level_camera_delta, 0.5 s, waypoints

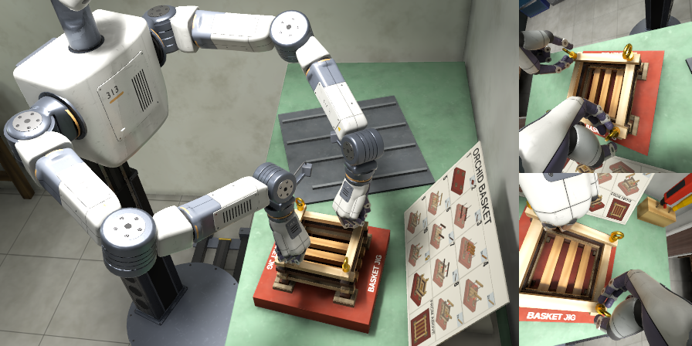R -69 1020 774, -39 88 27, 63 47 -62, 18, tips 15 31 125, 23 63 125, 6 63 125, -10 40 66, -21 39 59. L 121 1021 859, 44 88 17, 76 -47 44, 18, tips 15 -30 124, 24 -63 125, 6 -63 125, -10 -40 66, -21 -39 60. Base. Camera 1198, -9 70 71, 99 12 0

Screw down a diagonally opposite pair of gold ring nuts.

R500501496499565499493t500503500i500497500m500497500r500501499l500500500 L496500501501565500494t500496500i500503500m500502500r501500500l501500500 B500500500
